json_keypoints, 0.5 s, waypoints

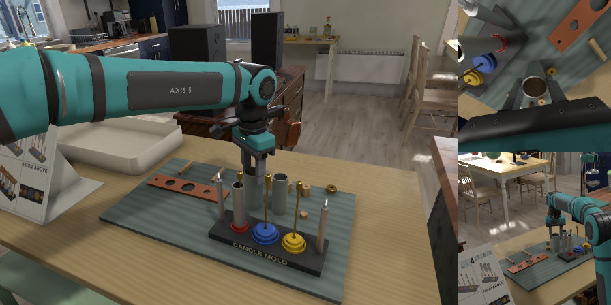R 685 -332 107, 0 -1 -100, 64 77 0, 45. Camera 120 -495 489, 82 32 -48, 34 -94 -5
{"arm": {"points": [684.8, -331.4, 226.5, 664.2, -357.1, 106.6, 706.1, -307.0, 106.5]}}

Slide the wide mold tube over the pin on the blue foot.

{"arm": {"points": [615.7, -370.2, 414.0, 597.1, -391.8, 294.2, 634.0, -350.6, 293.8]}}
